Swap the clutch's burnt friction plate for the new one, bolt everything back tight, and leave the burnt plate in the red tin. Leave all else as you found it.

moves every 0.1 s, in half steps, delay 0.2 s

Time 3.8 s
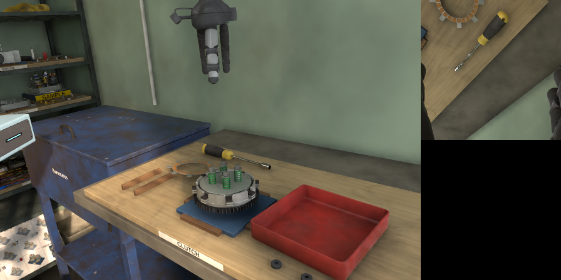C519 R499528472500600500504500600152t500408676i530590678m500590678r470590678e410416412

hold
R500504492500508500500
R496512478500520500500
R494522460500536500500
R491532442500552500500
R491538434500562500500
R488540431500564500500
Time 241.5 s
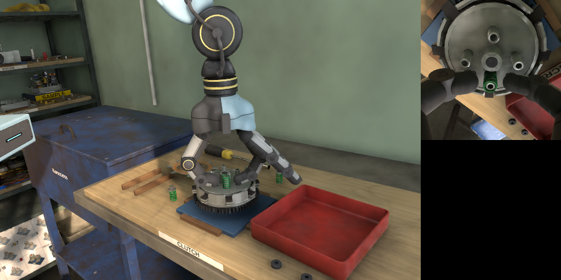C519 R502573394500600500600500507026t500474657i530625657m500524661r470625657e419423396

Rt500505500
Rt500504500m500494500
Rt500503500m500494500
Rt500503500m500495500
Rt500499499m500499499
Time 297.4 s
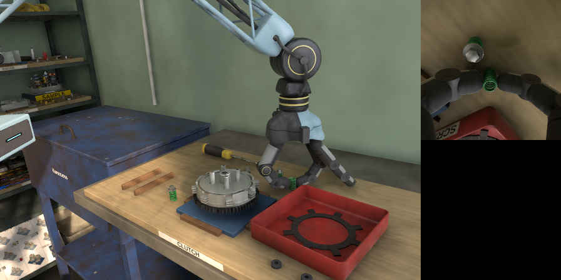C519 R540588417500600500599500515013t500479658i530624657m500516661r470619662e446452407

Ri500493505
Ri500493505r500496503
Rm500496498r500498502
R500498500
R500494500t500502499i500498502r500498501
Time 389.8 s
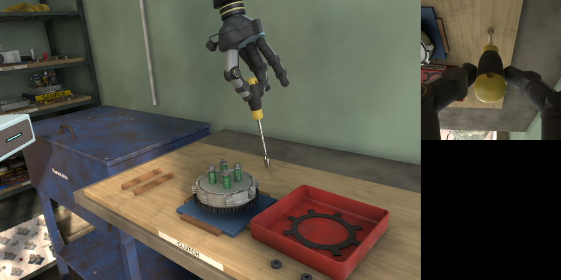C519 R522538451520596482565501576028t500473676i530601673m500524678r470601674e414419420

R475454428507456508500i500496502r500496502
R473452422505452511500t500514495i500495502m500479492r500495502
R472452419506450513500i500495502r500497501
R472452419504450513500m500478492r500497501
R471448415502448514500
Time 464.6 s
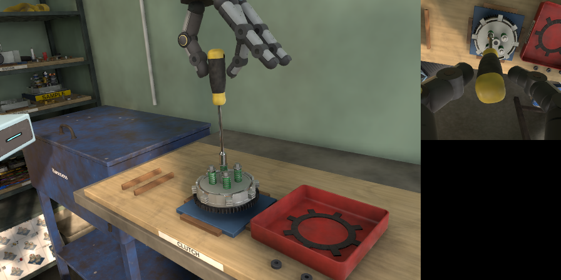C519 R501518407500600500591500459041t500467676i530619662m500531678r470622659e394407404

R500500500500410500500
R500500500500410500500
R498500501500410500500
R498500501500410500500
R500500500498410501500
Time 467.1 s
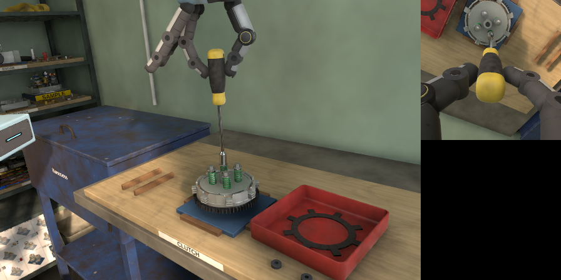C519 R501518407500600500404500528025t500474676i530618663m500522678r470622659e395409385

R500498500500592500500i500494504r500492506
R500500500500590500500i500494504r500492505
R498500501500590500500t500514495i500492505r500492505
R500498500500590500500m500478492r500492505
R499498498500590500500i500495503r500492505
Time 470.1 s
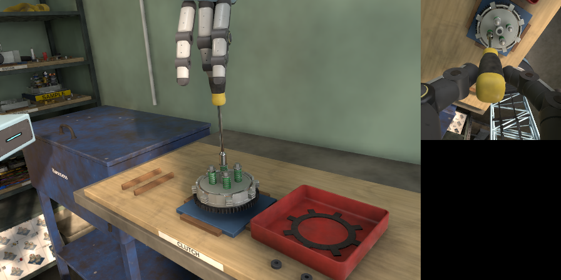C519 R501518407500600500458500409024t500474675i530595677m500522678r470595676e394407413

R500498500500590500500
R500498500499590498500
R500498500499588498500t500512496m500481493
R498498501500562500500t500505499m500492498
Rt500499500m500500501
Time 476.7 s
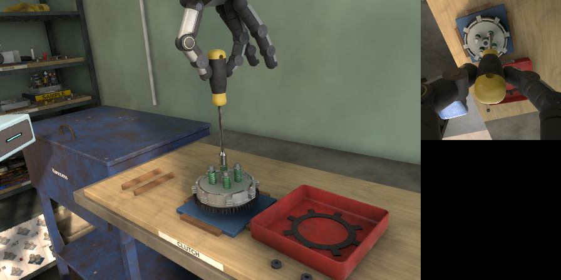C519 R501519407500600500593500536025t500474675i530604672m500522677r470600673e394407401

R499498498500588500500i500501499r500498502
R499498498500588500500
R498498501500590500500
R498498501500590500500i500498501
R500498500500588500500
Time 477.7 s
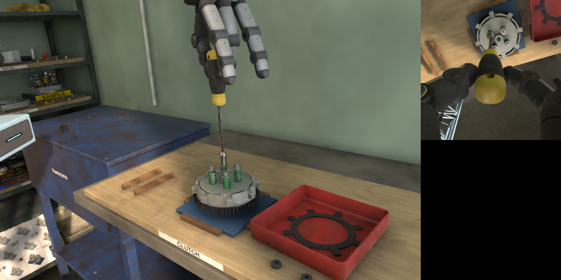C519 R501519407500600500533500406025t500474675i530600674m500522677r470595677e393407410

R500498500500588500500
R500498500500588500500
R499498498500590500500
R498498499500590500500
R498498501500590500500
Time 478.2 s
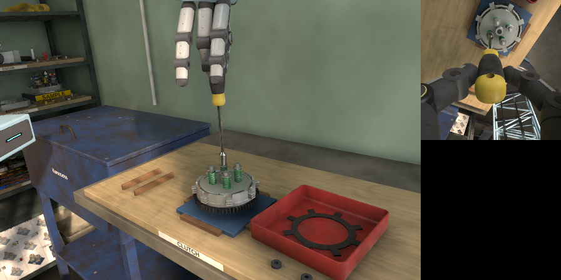C519 R501519407500600500456500410025t500474675i530600674m500522677r470595677e394407414

R498498501500590500500
R500498500500590500500e499500511
R500498500500568500500
R500498500500534500500
R498498501500512500500
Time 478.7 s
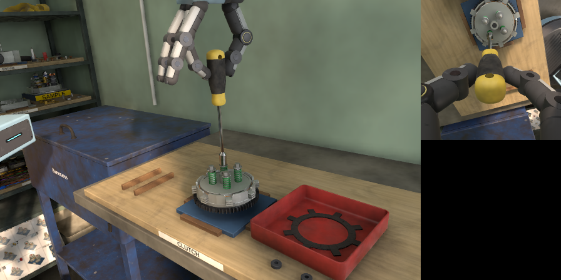C519 R501519407500600500405500468025t500474675i530600674m500522677r470595677e394407417

hold
hold
R500498500500492500500t500525490i500499500m500462481r500499500
R500498500500476500500t500521492m500467485
R500494500502476499500t500519493i500498501m500470487
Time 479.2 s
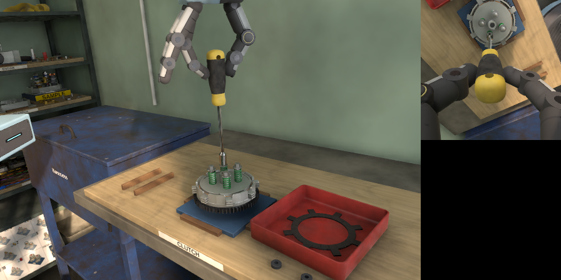C519 R501519407500600500403500474025t500474675i530600675m500522677r470595677e394407417

R500488500502488499500t500517494i500497501m500472488
R499480498t500516495m500474490
R500474500m500475490
R499468498500492500500t500515495i500498501m500476491
R498464499500476500500m500477491
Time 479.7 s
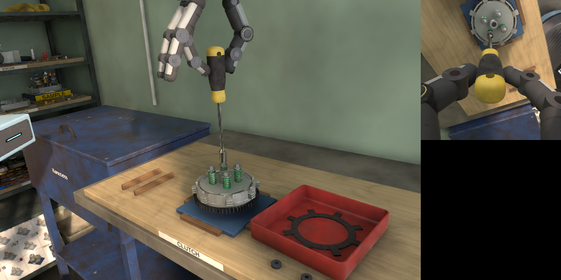C519 R501516407500600500408500461026t500474675i530596676m500523678r470594677e392407416

R497472497500454500500t500514495
R497486497500434500500m500478491
R497498497500422500500
R497502497500420500500m500478492
R497502497500418500500t500514496
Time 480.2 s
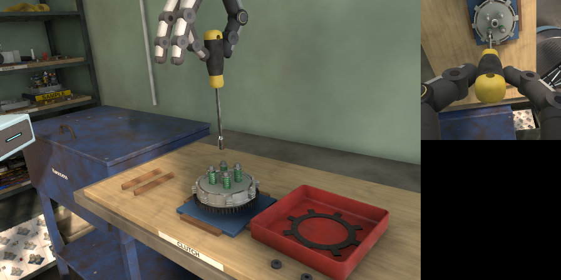C519 R500510406500600500429500430026t500473675i530594677m500523678r470594677e390405414

R497500497500418500500
R497500497500418500500
R495500497500420500500
R496500495500420500500
R497500497500420500500
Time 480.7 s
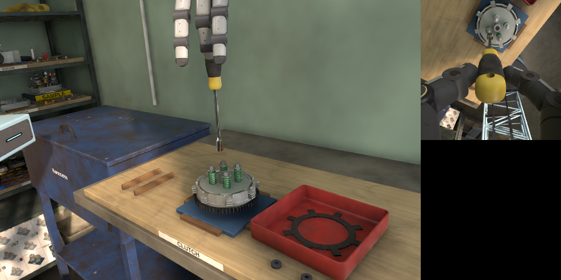C519 R499510406500600500495500400026t500473675i530594677m500523678r470594677e390405410

R496502495500418500500
R497502497500418500500
R497500497500418500500
R497500497500420500500
R496502495500420500500
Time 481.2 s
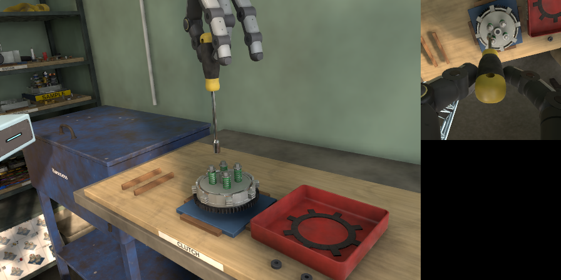C519 R499511405500600500563500422026t500473675i530594677m500523678r470594677e389405407

R496502495500418500500
R497500497500418500500
R495500497500418500500
R496502495500420500500
R497502497500420500500
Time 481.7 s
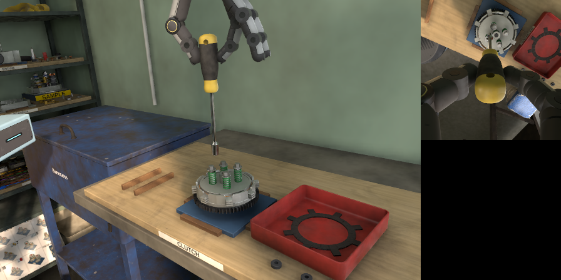C519 R498511404500600500599500485026t500473675i530594677m500523678r470594677e388404404

R497500497500418500500
R497500497500418500500
R497500497498418501500
R496502495498420501500
R497500497500420500500
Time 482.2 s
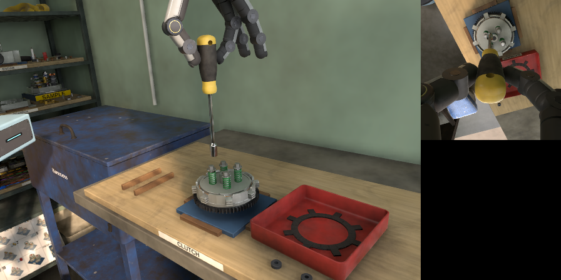C519 R497512403500600500583499556026t500473675i530594677m500523678r470594677e388404400

R496500495501418502500
R496500495500418500500
R497502497500418500500
R497500497500420500500
R497502497500420500500
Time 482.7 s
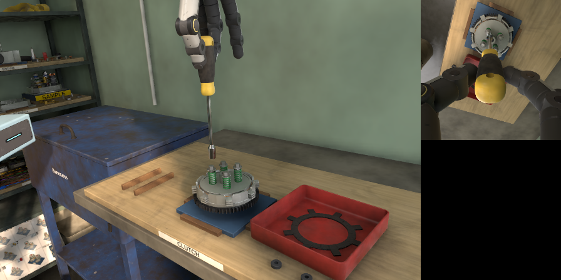C519 R496512402500600500524500597026t500473675i530594677m500523678r470594677e387404397

R497502497500418500500
R494500495500418500500
R495500497500420500500
R497502497500422500500
R497502497500432500500
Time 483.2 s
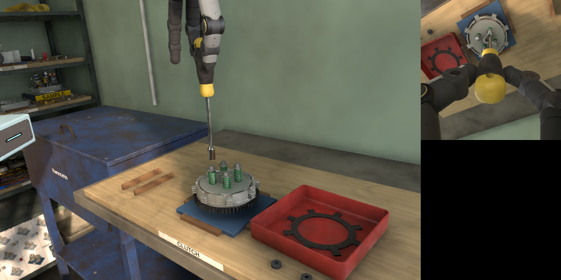C519 R495512401500600500453500588026t500473675i530594677m500523678r470594677e386405394

R497500497500446500500
R499498498500466500500
R500498500
hold
hold
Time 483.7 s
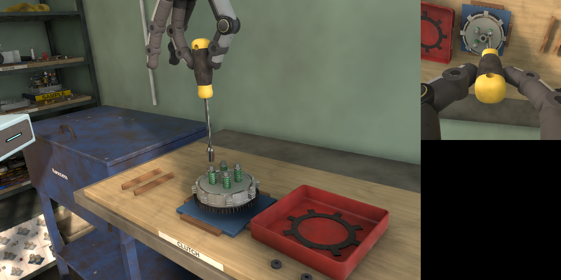C519 R495513400500600500417500556026t500473675i530594677m500523678r470594677e386405392

R500498500500500500500
R500500500
hold
hold
R500500500500498500500
R498506501500494500500
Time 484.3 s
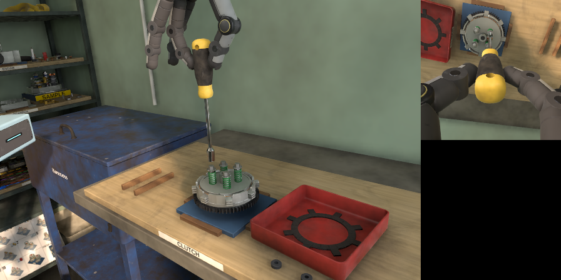C519 R495513400500600500417500556026t500473675i530594677m500523678r470594677e386405392

R496512501500490500500
R496514501500492500500
R498510501500496500500
R500508500500494500500
R499506498500492500500
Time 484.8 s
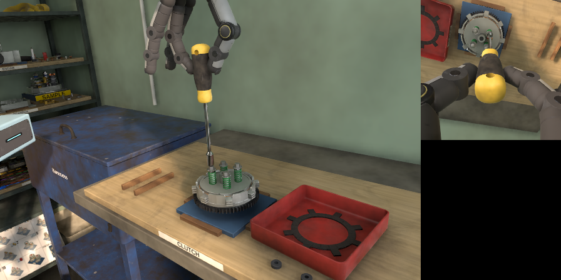C519 R494516401500600500414500551026t500473675i530594677m500523678r470594677e387405391

R499506498500504500500
R500506500500520500500
R499506502
hold
R500502500500498500500
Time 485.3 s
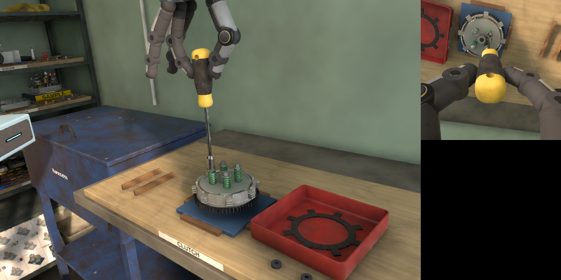C519 R494517401500600500417500556026t500474675i530594677m500523678r470594677e387405391

hold
R500500500
hold
R500500500500506500500
R500500500500536500500
R502500499500568500500
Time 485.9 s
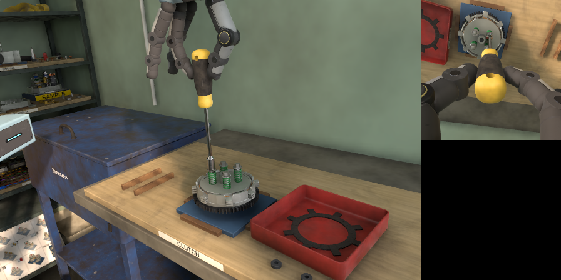C519 R494517401500600500417500555026t500474675i530594677m500523678r470594677e387405391

R502500499500586500500
R502500499500590500500
R502500499500588500500
R502500499500588500500
R501500498500588500500
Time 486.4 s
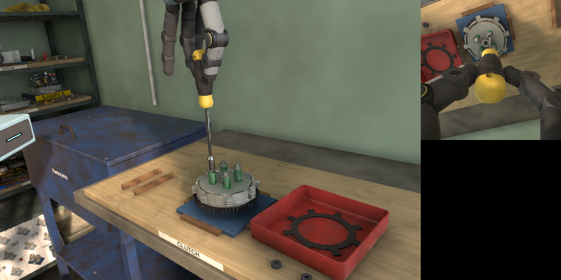C519 R495517401500600500467500594026t500474675i530594677m500523678r470594677e388405395

R501498498500588500500
R500498500500588500500
R502500499500588500500
R499500498498588501500
R500500500500588500500
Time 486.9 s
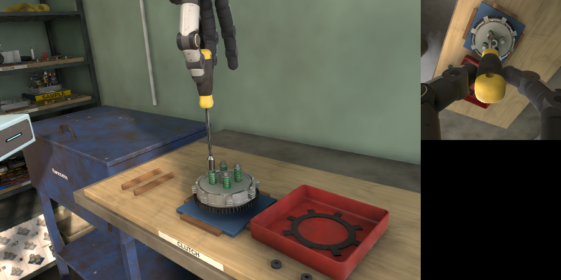C519 R495517400500600500544500590026t500473676i530594677m500523678r470594677e388405399

R500500500500588500500
R499498498500588500500
R499500498500588500500
R500500500500588500500
R500498500500588500500
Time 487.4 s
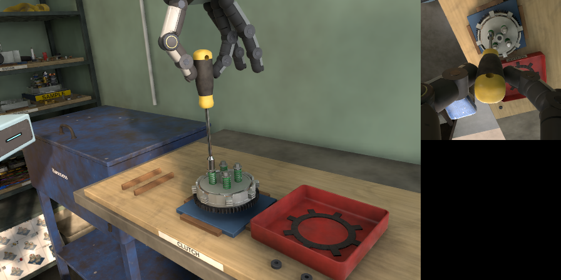C519 R495518400500600500595500531026t500473676i530594677m500523678r470594677e388405402

R500500500500588500500
R499498498500590500500
R499498498500590500500
R500500500500588500500
R500500500500588500500
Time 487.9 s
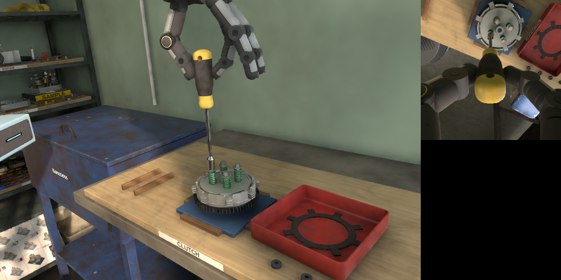C519 R495518400500600500588500453026t500473676i530594677m500523678r470594677e388405406

R498498501500588500500
R500498500500588500500
R499500498500588500500
R499500498500588500500
R498498501500588500500
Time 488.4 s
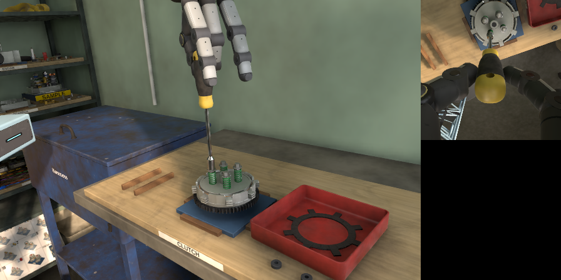C519 R495518400500600500527500404026t500473676i530594677m500523678r470594677e389405409

R498498501500588500500
R498500501500588500500
R500500500500590500500
R500498500500590500500
R500498500500588500500e500500508
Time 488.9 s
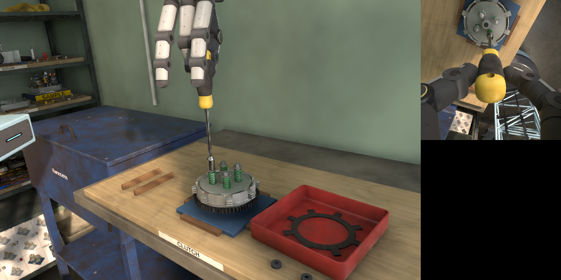C519 R495518400500600500450500413026t500473676i530594677m500523678r470594677e389405413

R498498501500588500500
R498498501500588500500
R501500502500584500500t500511496m500484494
R501500502500554500500t500504499m500494498
Rt500499500m500501500
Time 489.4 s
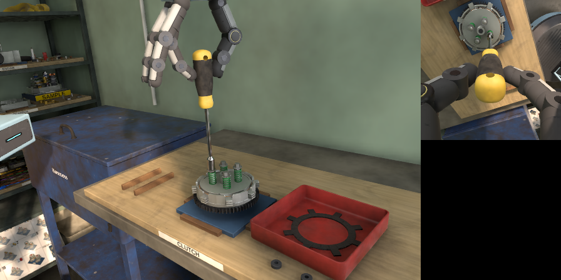C519 R495518400500600500403500475026t500473676i530594677m500523678r470594677e389405416

hold
R499500498500500500500t500499500
Rt500499500m500500499
Rt500497500m500502500
Rt500494500i500510495m500507500r500510495
Rt500494500i500517491r500517491
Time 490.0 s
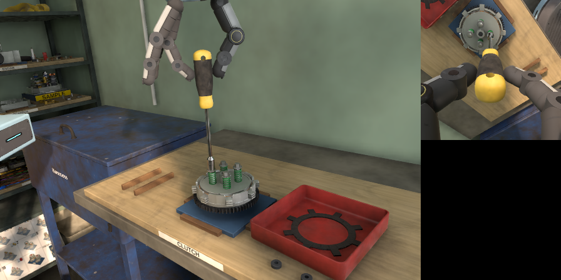C519 R495518400500600500400500492031t500471676i530594677m500525678r470594677e389405416

Rt500497500i500523486m500504500r500517491
Ri500519487r500516489
Ri500512490r500515489
Ri500507494r500512491
Ri500505496
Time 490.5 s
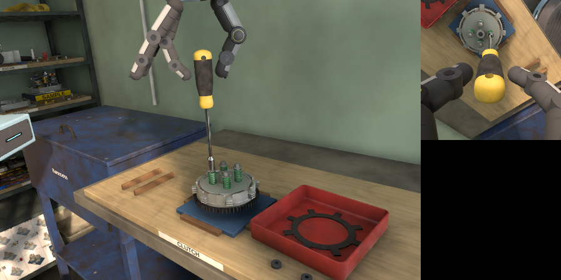C519 R495518400500600500400500492042t500466676i530618662m500531678r470614665e389405416

Rr500502498
hold
R500498500500494500500r500502498
R500498500500464500500r500504496
R500500500500430500500r500504496
R500500500500412500500
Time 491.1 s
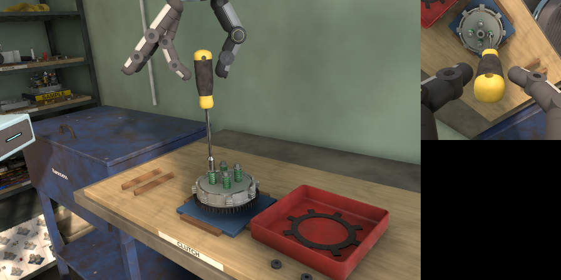C519 R495518400500600500401500488042t500466676i530625657m500531678r470622660e389405416

R500500500500410500500r500504496
R500500500500410500500r500503497
R502500499500410500500
R502500501500410500500
R501500502500410500500
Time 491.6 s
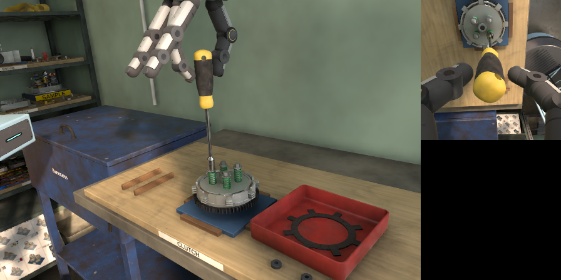C519 R495518400500600500438500421042t500466676i530625657m500531678r470621660e389405412

R500500500500410500500r500503497
R499500498500410500500
R500500500500410500500
R500500500500410500500r500503497
R500500500500410500500
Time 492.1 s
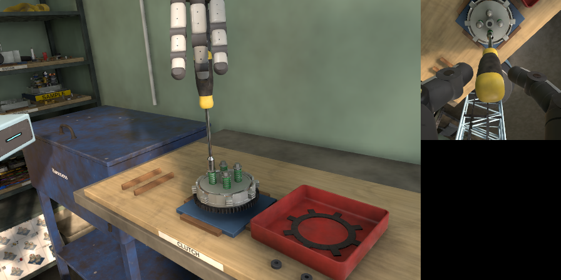C519 R495518400500600500515500401042t500466676i530625657m500531678r470620661e389405409

R502500499500410500500
R500500500500410500500r500503497
R500500500500410500500
R500500500501410502500r500503497
R500498500501410502500r500503497
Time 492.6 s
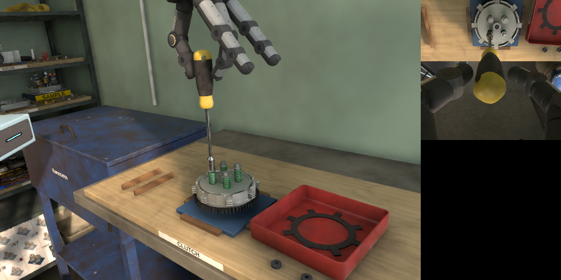C519 R495518400500600500583500444042t500466676i530625657m500531678r470618663e388404405

R501500502500410500500
R500500500500410500500
R500500500500410500500
R500500500500410500500r500506495
R498500501500410500500
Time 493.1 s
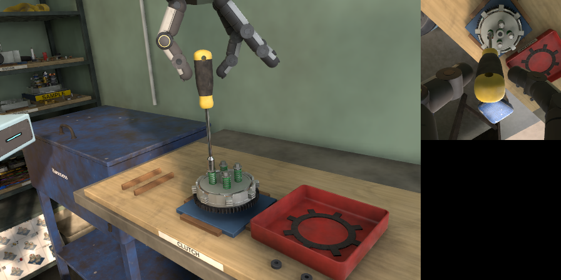C519 R495518400500600500598500522042t500466676i530625657m500531678r470616665e389405402

R498500501500410500500
R500500500500410500500r500505496
R500500500500410500500r500505496
R498500501500410500500r500505496
R500500500501410502500r500504496
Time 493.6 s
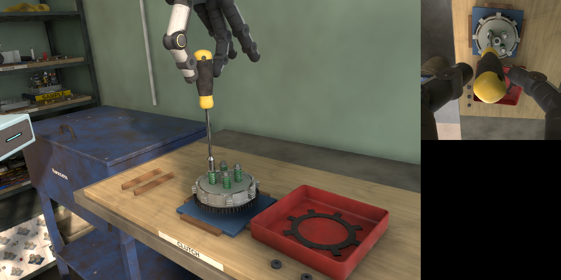C519 R495518400500600500550500586042t500466676i530625657m500531678r470620662e388405398

R500500500501410502500
R500500500500410500500
R498500501500410500500
R498498499500410500500
R499500498500410500500
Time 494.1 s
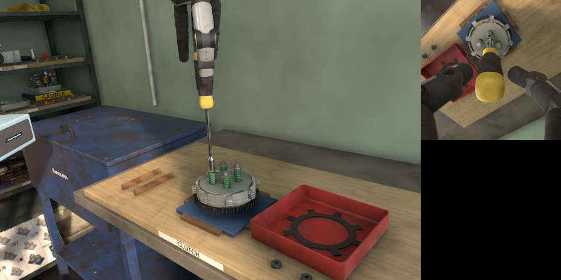C519 R495518400500600500471500596042t500466676i530625657m500531678r470624657e388405394

R500500500500410500500t500503500m500497500
R500500500500410500500t500507500m500493500
R500500500500416500500t500510500m500495500
R500500500500446500500t500505500m500495500
Rt500501500m500499500
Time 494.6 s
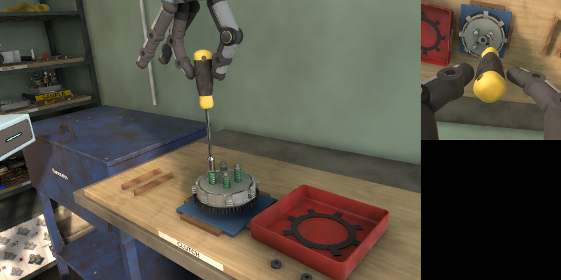C519 R495518400500600500411500545034t500470676i530625657m500527678r470624657e388406390

R500500500500498500500t500504498i500499501m500490497r500498502
Rt500509497i500495504m500482494r500493506
R499500498500506500500t500514495i500491507m500477491r500493506
R500500500500536500500i500492506m500479492r500492506
R500500500500570500500t500515495i500492506m500479492r500492506
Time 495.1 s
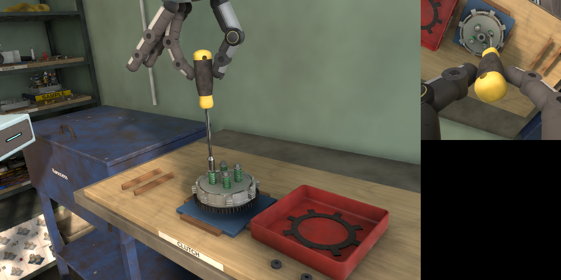C519 R495518400500600500405500530028t500473676i530621660m500524678r470621660e388406389

R498498501500588500500i500492505r500492506
R500500500500590500500i500492505r500492505
R500500500500590500500i500492505r500492505
R500500500500592500500i500492505r500492505
R500500500500592500500i500492505r500492505
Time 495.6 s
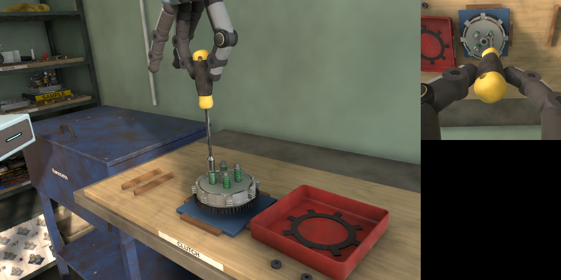C519 R495518400500600500442500582027t500473675i530609669m500524678r470609669e388405393

R500500500500590500500i500492504r500492504
R500500500500590500500i500493503r500494503
R500500500500590500500
R500500500500590500500i500496502r500496502
R502500499500590500500
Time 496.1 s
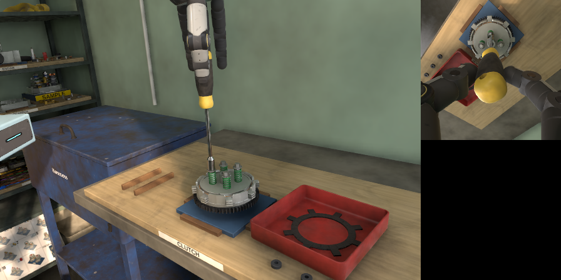C519 R495518400500600500521500598027t500473675i530597675m500524678r470598675e388405398

R501500498500590500500
R499500498500590500500
R500500500500590500500
R500500500500590500500
R500500500500590500500
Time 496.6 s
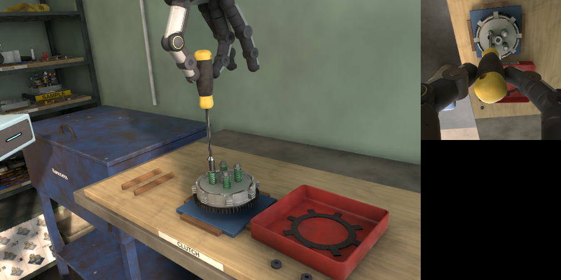C519 R495518400500600500586500552027t500473675i530594676m500524678r470595676e388405401

R500500500500590500500
R499500498500590500500
R499500498500592500500
R499498498500592500500
R500500500500590500500
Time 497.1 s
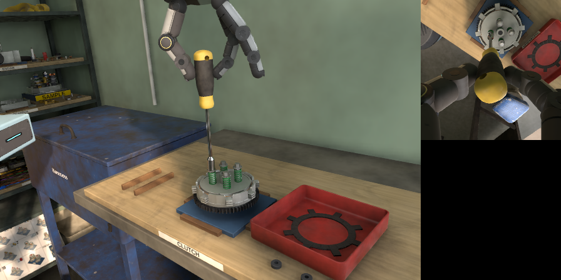C519 R495518400500600500596500473027t500473675i530594676m500524678r470595676e389405405

R500500500500590500500
R498498501500590500500
R498500499500588500500
R499500498500588500500
R500498500500588500500
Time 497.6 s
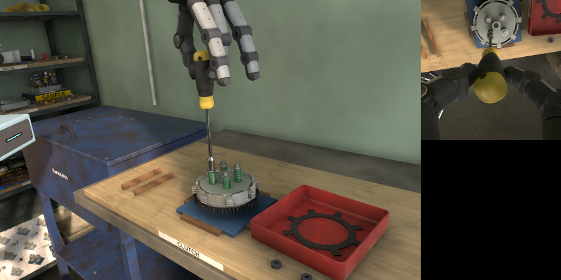C519 R495518400500600500546501411027t500473675i530594677m500524678r470595676e389405408

R500498500500588500500
R498500501498590501500
R498500501498590501500
R500498500500590500500e498500507
R500498500500590500500
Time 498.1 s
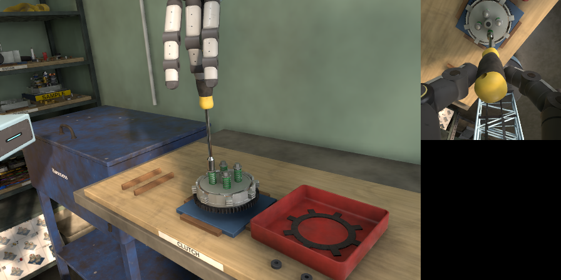C519 R495518400500600500468500405027t500473675i530594677m500524678r470595676e389405412

R500498500500590500500
R499500502500590500500
R498500501500590500500
R499498498500588500500t500512496m500483494
R500498500500558500500t500504499m500493498
